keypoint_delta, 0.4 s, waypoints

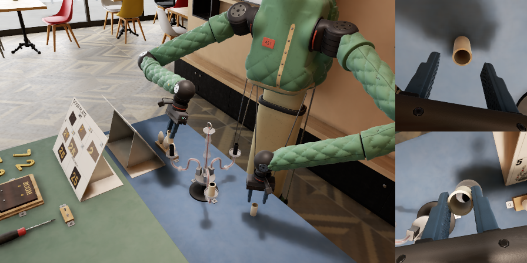R -82 749 1105, -28 94 -19, -52 1 85, 26. L 301 936 910, 0 100 0, -99 0 11, 52. Base. Camera 1028, 3 55 83, 100 -5 0

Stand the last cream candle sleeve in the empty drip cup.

R505515507496501509506501492 L500503499500499501500499501 B500500500
